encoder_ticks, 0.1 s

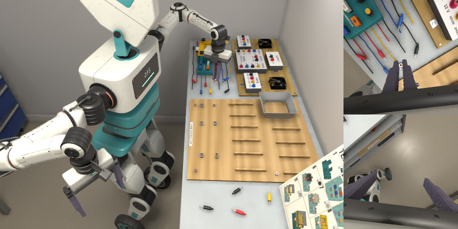R joints 82 112 -54 124 -70 112 -139, 219 -470 229, 0 0 -100, -40 -92 0, 128. L joints 68 94 -68 126 92 -89 -64, 312 408 90, 0 -1 -100, 99 -10 0, 10. Torso joints 369. Base. Camera 640 -770 993, -33 64 -69, 91 41 -6
2984,3323,1439,3464,1255,3322,464,128,2827,3123,1271,3483,3093,1034,1321,10,369,0,0,2048

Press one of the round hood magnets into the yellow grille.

2984,3322,1440,3464,1255,3323,465,128,2857,3201,1249,3433,3114,1033,1207,0,369,0,0,2048
